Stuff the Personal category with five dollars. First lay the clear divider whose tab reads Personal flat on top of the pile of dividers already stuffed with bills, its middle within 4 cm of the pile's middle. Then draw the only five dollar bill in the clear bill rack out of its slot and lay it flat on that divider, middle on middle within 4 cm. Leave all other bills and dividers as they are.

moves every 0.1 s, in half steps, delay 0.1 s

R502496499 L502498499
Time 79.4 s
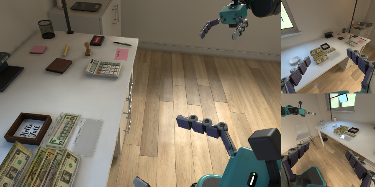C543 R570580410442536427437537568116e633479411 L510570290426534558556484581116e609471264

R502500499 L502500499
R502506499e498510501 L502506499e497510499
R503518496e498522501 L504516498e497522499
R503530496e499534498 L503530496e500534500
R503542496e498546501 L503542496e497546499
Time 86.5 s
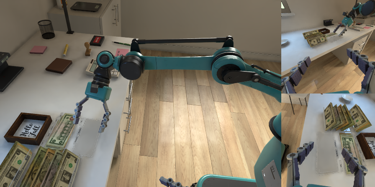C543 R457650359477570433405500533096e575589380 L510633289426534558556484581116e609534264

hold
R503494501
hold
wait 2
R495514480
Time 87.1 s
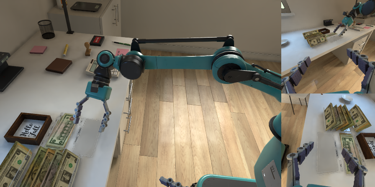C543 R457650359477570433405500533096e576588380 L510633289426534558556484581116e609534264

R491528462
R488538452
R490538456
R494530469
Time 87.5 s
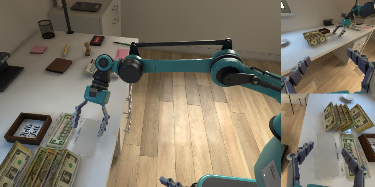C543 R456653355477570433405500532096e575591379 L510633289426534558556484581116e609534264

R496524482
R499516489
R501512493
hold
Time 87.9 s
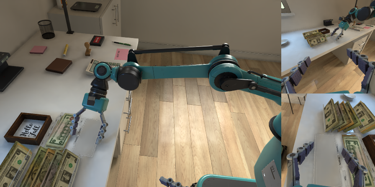C543 R454658351477570433405500533096e574595377 L510633289426534558556484581116e609534264

hold
hold
R503498501502500499489
hold
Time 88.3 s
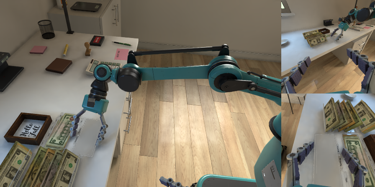C543 R454659351477571433405500533096e573595377 L510633289426534558556484581116e609534264

hold
hold
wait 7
R501496497
R504492498
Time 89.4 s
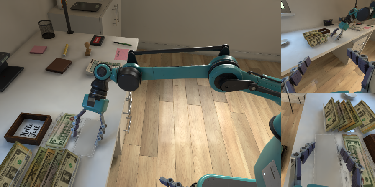C543 R455658351477571433405500533088e573595377 L510633289426534558556484581116e609534264

R512486497
R530482497
R559484494
R588488493
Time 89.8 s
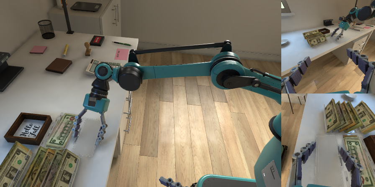C543 R456657350477571433405500533085e574591377 L510633289426534558556484581116e609534264

R596492492
R573496494500500500500
hold
hold
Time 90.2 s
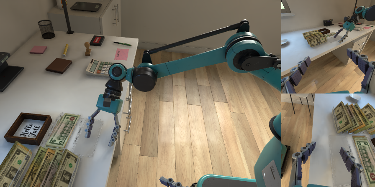C543 R469656349476571434406499533085e580573376 L510633289426534558556484581116e609534264

hold
hold
R496496500500500500510
R462496498
R424498499
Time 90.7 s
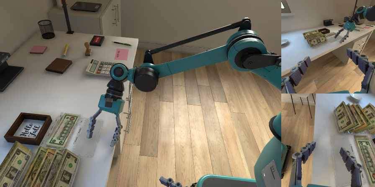C543 R470656349477571433406500533085e581572376 L510633289426534558556484581116e609534264

R409498499
R418500499
R446500499498500501500
R473502500
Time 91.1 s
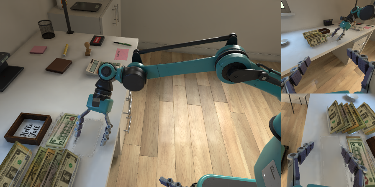C543 R458657349477571434405500533095e575587376 L510634289426534558556484581116e609534264

R489508501
R496512500
R500510500
hold
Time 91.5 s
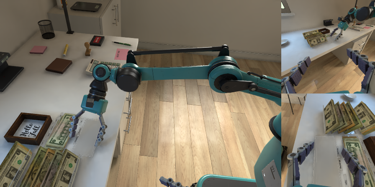C543 R454658349477571433405500532095e573595376 L510633289426534558556484581116e609534264

hold
R503498501500500500490
hold
hold
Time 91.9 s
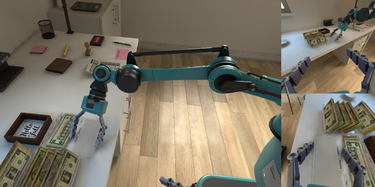C543 R454659349477570433406500533095e573596376 L510633289426534558556484581116e609534264

R502500499
hold
hold
hold
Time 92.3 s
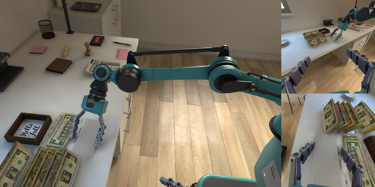C543 R454658349477570433405500533088e573596376 L510633289426534558556484581116e609534264

R499502498500504500500
R499502498500510500500
R498502496500518500500
R499502498502522499500
R499502498502526499500
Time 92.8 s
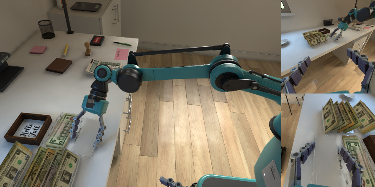C543 R454658349474570434407500536088e574593376 L510633289426534558556484581116e609534264

R499502498502526499500
R497502499500524500500
R497502499500520500506
R497502499500514500500
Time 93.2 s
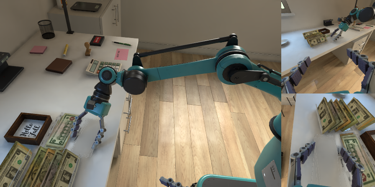C543 R454658349466571438412500547088e576584375 L510633289426534558556484581116e609534264

hold
hold
R503498501
R503494501500498500500
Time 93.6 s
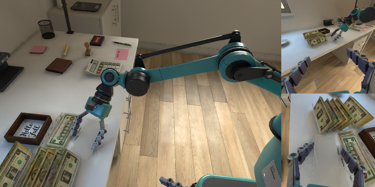C543 R453659349463571440415500552094e577581374 L510633289426534558556484581116e609534264

R503490501500492500500
R503486507500482500500
R506484513500472500500
R507486519500468500500
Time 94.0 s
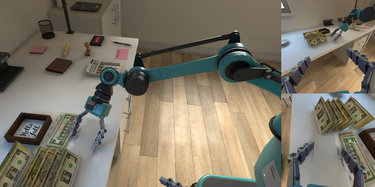C543 R453658349465571438413500549094e576582374 L510633289426534558556484581116e609534264

R507490519500468500500
R507492514
hold
hold
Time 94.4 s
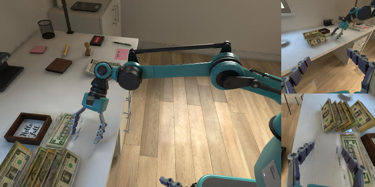C543 R454657352476571434406500535094e574593377 L510633289426534558556484581116e609534264

hold
R503498501
hold
hold
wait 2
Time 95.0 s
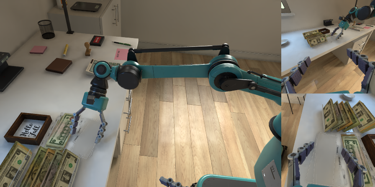C543 R454657352477571433406500533094e574594377 L510633289426534558556484581116e609534264

R502500499
R502504499
R501510497
R501510497
hold
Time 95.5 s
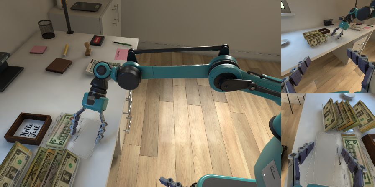C543 R454658352477571433406500533094e573596377 L510633289426534558556484581116e609534264

R502502499
hold
R503500501500500500488
hold
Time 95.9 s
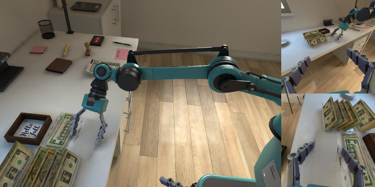C543 R454659352476571433406500533094e573596377 L510633289426534558556484581116e609534264

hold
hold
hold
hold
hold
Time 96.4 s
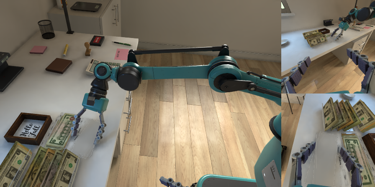C543 R454658352476571433406500534085e573596377 L510633289426534558556484581116e609534264

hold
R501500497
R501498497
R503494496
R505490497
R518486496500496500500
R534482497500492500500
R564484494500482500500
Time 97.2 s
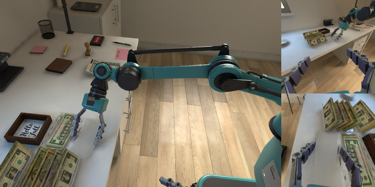C543 R454658352477571433406500533085e574594377 L510633289426534558556484581116e609534264

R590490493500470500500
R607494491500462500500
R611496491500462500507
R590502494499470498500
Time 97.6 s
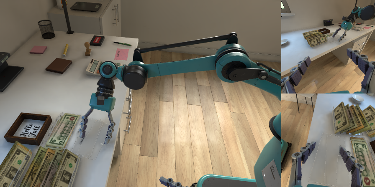C543 R465656350484571431402499522086e577583377 L510633289426534558556484581116e609534264

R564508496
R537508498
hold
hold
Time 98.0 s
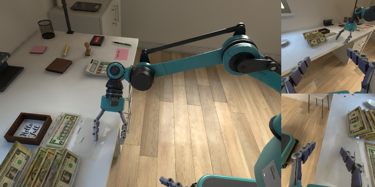C543 R477657350493571429400500510086e579576377 L510633289426534558556484581116e609534264

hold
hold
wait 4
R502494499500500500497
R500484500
